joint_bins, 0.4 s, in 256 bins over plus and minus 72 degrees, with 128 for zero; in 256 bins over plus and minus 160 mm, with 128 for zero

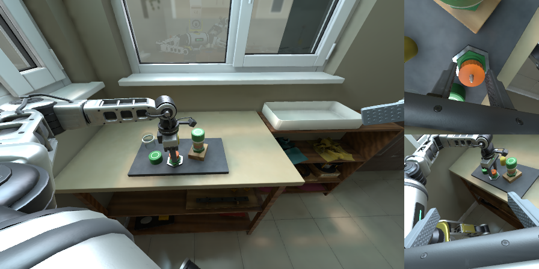R joints 68 35 -17 130 -66 87 17, 277 -59 398, -1 86 -52, 98 -10 -19, 110. L joints 68 73 -78 114 -100 84 -9, 380 331 62, 0 0 -100, -76 -64 0, 46. Torso joints 384. Camera 114 43 468, 67 39 -63, 51 -86 0

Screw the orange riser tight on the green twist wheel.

128 128 128 128 128 128 128 255 124 128 133 129 127 129 213 108 128
